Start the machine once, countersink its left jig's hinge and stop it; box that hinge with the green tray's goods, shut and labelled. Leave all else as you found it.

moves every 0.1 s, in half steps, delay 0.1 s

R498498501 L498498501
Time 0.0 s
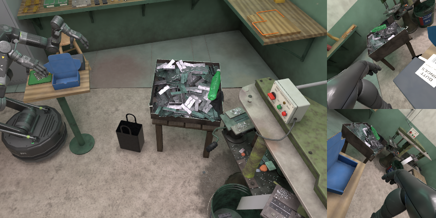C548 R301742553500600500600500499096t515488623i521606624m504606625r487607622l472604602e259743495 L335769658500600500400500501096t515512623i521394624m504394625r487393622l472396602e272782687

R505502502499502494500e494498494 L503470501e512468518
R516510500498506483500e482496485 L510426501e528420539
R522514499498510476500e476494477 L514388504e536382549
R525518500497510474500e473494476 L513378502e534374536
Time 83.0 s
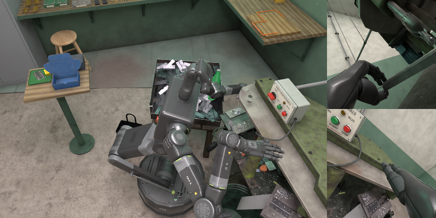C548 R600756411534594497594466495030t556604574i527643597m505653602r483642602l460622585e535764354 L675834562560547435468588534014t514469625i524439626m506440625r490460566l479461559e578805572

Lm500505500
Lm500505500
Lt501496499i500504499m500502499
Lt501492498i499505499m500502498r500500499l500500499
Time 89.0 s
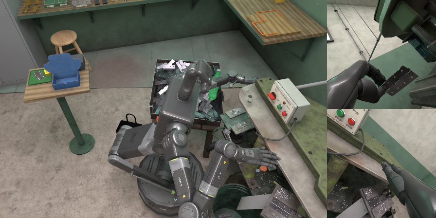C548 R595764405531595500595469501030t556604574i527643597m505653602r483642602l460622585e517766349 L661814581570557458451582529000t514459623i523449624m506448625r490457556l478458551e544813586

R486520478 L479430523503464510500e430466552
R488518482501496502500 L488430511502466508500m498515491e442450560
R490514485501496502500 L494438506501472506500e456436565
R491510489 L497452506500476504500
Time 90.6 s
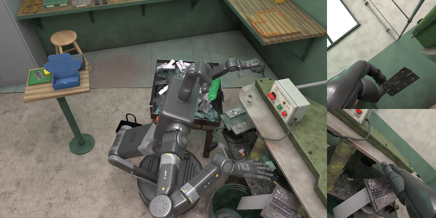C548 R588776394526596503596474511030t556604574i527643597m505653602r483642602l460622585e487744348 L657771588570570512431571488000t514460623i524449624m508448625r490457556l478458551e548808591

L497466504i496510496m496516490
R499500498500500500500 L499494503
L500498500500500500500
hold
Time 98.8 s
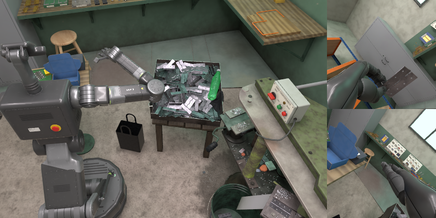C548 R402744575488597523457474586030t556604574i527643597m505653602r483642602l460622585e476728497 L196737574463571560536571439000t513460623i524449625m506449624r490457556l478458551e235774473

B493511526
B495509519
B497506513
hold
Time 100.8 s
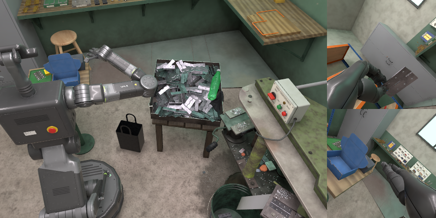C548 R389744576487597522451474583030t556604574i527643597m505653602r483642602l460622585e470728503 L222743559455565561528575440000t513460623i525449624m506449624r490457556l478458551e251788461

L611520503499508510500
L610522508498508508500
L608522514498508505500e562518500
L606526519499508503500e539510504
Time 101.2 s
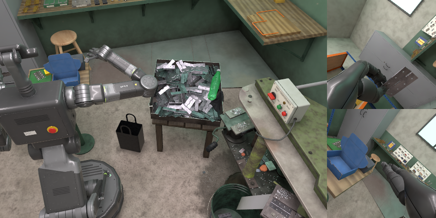C548 R390744575487597523451474583030t556604574i527643597m505653602r483642602l460622585e470727503 L244747559454563562520576438000t513460623i525449624m506449624r490457556l478458551e265793461

L604528523498508501500e516504507
L604530527496510497500e508500518
L601530531496510497500e499496530
L602532533495510498500t504475488i496511494e493492538
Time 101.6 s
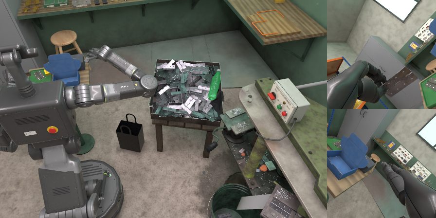C548 R390744576486596523451474583030t556604574i527643597m505653602r483642602l460622585e470728503 L265753563457563564516575436000t513460623i525449624m506449624r490457556l478458551e268793463

L602532533495508498500e493490545
L601530531496508497500e504490548
L600530532496508497500e503488555
L600530532495510498500e497484565
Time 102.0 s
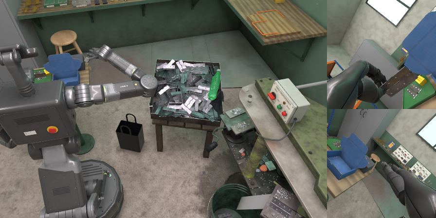C548 R390744576487597522451474583030t556604574i527643597m505653602r483642602l460622585e470728503 L288760570461566564513573433000t513460623i524449624m506449624r490457556l478458551e268791473

L601530534495510498500e498478574
L600532532496510497500e522484561
L594528530497508499500e545492544
L565518519497506499500
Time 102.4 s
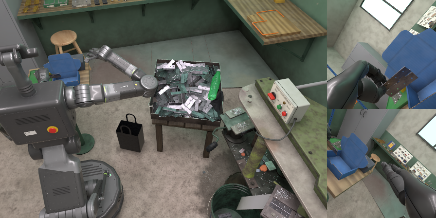C548 R390744576487597522451474583030t556604574i527643597m505653602r483642602l460622585e470728503 L305765576464567565510572431000t513460623i524449624m506449624r490457556l478458551e271788484

hold
hold
hold
hold
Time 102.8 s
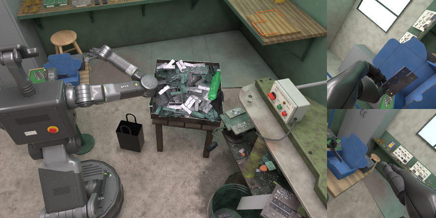C548 R390744576486596522451474583030t556604574i527643597m505653602r483642602l460622585e470728503 L311767577465568565508571430000t513460623i524449624m506449624r490457556l478458551e274788485

hold
hold
L498500501
hold
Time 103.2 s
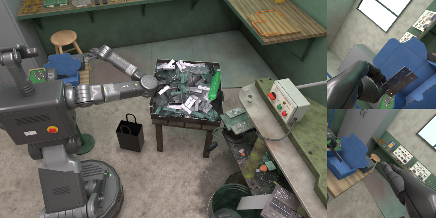C548 R390744576486596522451474583030t556604574i527643597m505653602r483642602l460622585e470728503 L311767577466568565508571430000t513460623i524449624m506449624r490457556l478458551e274788485

hold
L497498499
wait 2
L500506521495500496500
L503516542489500492500
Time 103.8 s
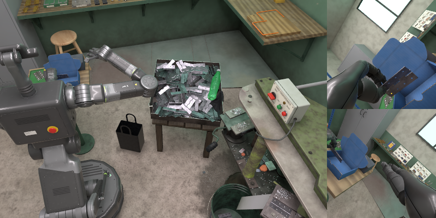C548 R390744576486596522451474583030t556604574i527643597m505653602r483642602l460622585e470728503 L311768578466569564509570429000t513460623i524449624m506449624r490457556l478458551e274788486

L503520555486502487500
L505522554486502487500t505475488i496512495
L503526551488502491500
L502530545490500494500
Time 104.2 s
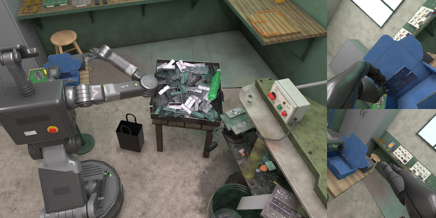C548 R390744576487597522451474583030t556604574i527643597m505653602r483642602l460622585e470728503 L313773589472577557513562423000t513460623i522449625m505449624r490457556l478458551e278786492

L495534537
L493536529e495494507
L493534520
L495528512
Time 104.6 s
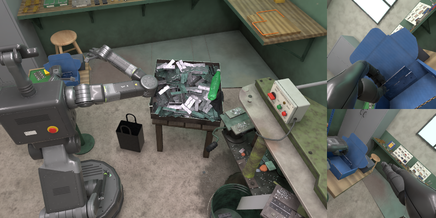C548 R390744576486596523451474583030t556604574i527643597m505653602r483642602l460622585e470728503 L312780595472579555514560421000t513460623i522449625m505449624r490457556l478458551e278784494

L497524504
L500520500
L499512498
hold
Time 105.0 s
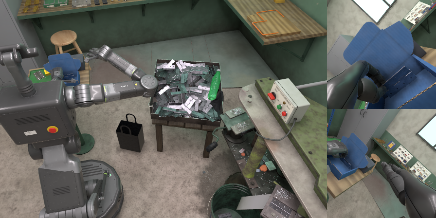C548 R390744576486597522451474583030t556604574i527643597m505653602r483642602l460622585e470728503 L312785596472579555514560421000t513460623i522449625m505449624r490457556l478458551e278785493

hold
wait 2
Lt503481492i499509496m499512493
Lt501493498i500503499m500504498
Lt500501500i500499500m499500500
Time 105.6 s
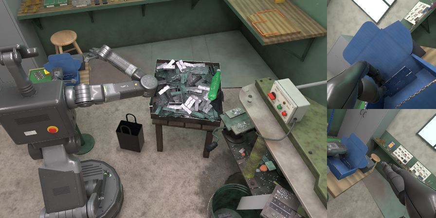C548 R390744576486597522451474583030t556604574i527643597m505653602r483642602l460622585e470728503 L312785596472579555514560421000t514461623i522449625m508449624r490457556l478458551e278785492

Li500498500m498499500
Lt499501500i500498500m499498500
Lt500501499i500498500m500498499
Lt500505500i499494500m499493500r500501501l500501501
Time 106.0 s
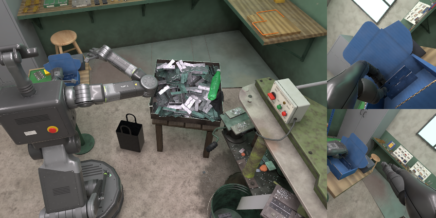C548 R390744576486597522451474583030t556604574i527643597m505653602r483642602l460622585e470728503 L312785596472579555514560421002t514463623i522446625m506446624r490457556l478458551e278785492

Lt501508500i500491500m500491500r500500503
Lt501506501i501492500m500492501r500501504l501502505
Li502495501r500501503l501501504
Lm500498501r500502506l501502504
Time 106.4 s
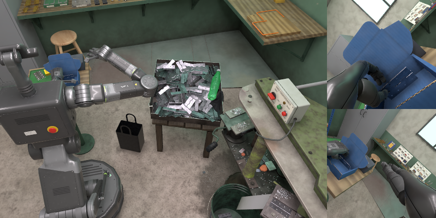C548 R390744576486597522451474583030t556604574i527643597m505653602r483642602l460622585e470728503 L312785596472579555514560421018t514470624i523437625m506437625r490458560l479460555e278785492

Ll501502503
Lr500502503l500501502
Lr500500502l500500502
L499498498499502498500
L500500496492502498500r500500501
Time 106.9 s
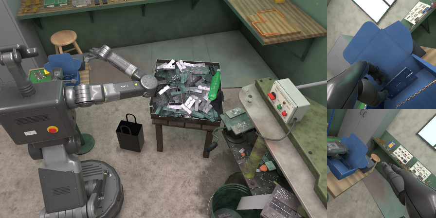C548 R390744576486597522451474583030t556604574i527643597m505653602r483642602l460622585e470728503 L312785596472579555514560421019t515470624i523436626m506436625r490460565l479462558e278785492

L501502493484500495500l500499501
L502504492478500494500
L502504492477500495500
L501506493477500496500e504490520
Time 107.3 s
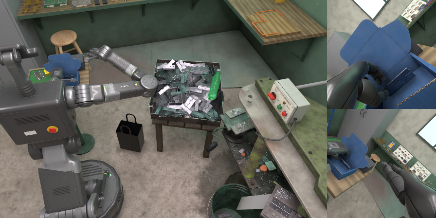C548 R390744576486597522451474583030t556604574i527643597m505653602r483642602l460622585e470728503 L313786594475585547515551415019t515470624i523436626m506436625r490460566l479461560e280784494

L500508496479500495500e497486524
L498510496479500495500e493484524
L496508497481500494500e496484525
L498508496481500494500e500486521
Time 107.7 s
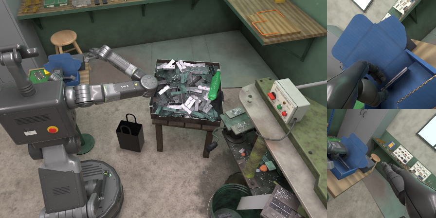C548 R390744576486597522451474583030t556604574i527643597m505653602r483642602l460622585e470728503 L313788593477591534516538409020t515471624i523436626m506436625r490460566l479461560e279782499

L499508498482500496500
L499508498482500496500
L499508498482500496500
L501500493486500496500e502492512
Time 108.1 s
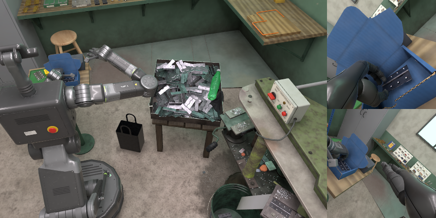C548 R390744576486596522451474583030t556604574i527643597m505653602r483642602l460622585e470728503 L313790592480595522517526405019t515470624i523436626m506436625r490460566l479461560e280780501

L503496485489500497500e495492512
L501492481492500498500e488492511
L502490483e490490510
L500492488497500499500e493492508
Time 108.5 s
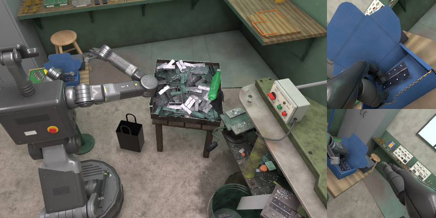C548 R390744576486597522451474583030t556604574i527643597m505653602r483642602l460622585e470728503 L314790590481597515517519403019t515470624i523436626m506436625r490460566l479461560e279778503

hold
hold
hold
L499462498
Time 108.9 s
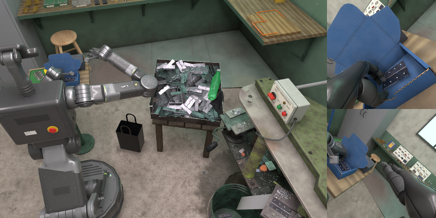C548 R390744576486597522451474583030t556604574i527643597m505653602r483642602l460622585e470728503 L314789589481597515517518403019t515470624i523436626m506436625r490460566l479461560e278778504

L499426498
L500400500
L499406498
L499436498
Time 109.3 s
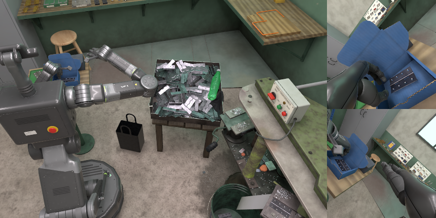C548 R390744576486597522451474583030t556604574i527643597m505653602r483642602l460622585e470728503 L314772589482597515517518403019t515470624i523436626m506436625r490460566l479461560e280773510

hold
L497496499
hold
hold
L461490478495520498500t500506500i500495500m500494500e442498493
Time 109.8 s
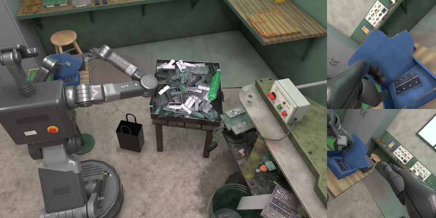C548 R390744576487597522451474583030t556604574i527643597m505653602r483642602l460622585e470728503 L314770589481597515517518403019t515470624i523436626m506436625r490460566l479461560e280771511

L422482458491542496500t500511500i500489500m500488500e372486484
L392476452489554497500t500516500i500485500m500484500e337478469
L391476460488558495500i500488500e359474459
L402478479486562496500
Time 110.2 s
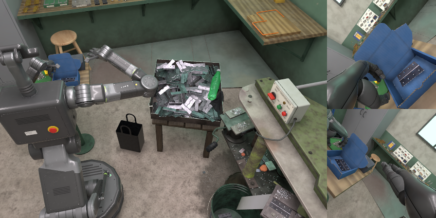C548 R389744576486596522451474583030t556604574i527643597m505653602r483642602l460622585e470728503 L297767582487598513487511402050t515485624i524421626m506420625r490460566l479461560e255768506

L411480496486566496500
L415482515486566496500
L413484525487568493500
L422484536487566493500
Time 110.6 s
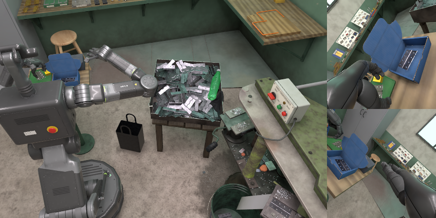C548 R390744576486596522451474583030t556604574i527643597m505653602r483642602l460622585e470727503 L283764583493599509451504413054t515488624i524419626m506419625r490460566l479461560e241761504

L433486544490564494500
L452488565491554496500
L471492580494540497500
L489494584495528498500
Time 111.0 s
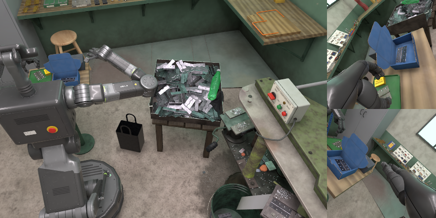C548 R389744576487597522451474583030t556604574i527643597m505653602r483642602l460622585e470727503 L272762593499600503421501439054t515488624i524419626m506419625r490460566l479461560e243748514

L499496576497520499500
L504498569498516501500
L503498546498510501500
L501498522501506502500
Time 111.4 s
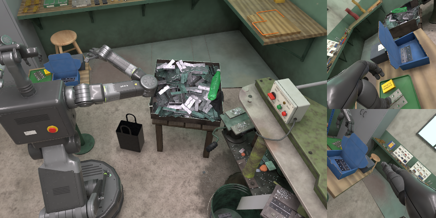C548 R390744576487597522451474583030t556604574i527643597m505653602r483642602l460622585e470727503 L272762608501600500413501451054t515488624i524419626m506419625r490460566l479461560e253732526

hold
hold
hold
hold
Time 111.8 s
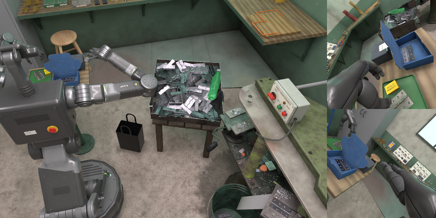C548 R389744576487597522451474583030t556604574i527643597m505653602r483642602l460622585e470727503 L272762610500600500412500452054t515488624i524419626m506419625r490460566l479461560e254731527

hold
L498498496
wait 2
L500498496
hold
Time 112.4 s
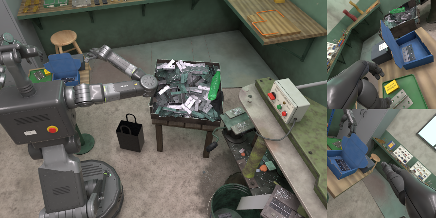C548 R390744576486597522451474583030t556604574i527643597m505653602r483642602l460622585e470727503 L272762610500600500412500452054t515488624i524419626m506419625r490460566l479461560e254732527

hold
R499500498 L499502498
R499512498e499516503 L497514499e507520505
R497530499e500532504 L499534498497500499500e507546508
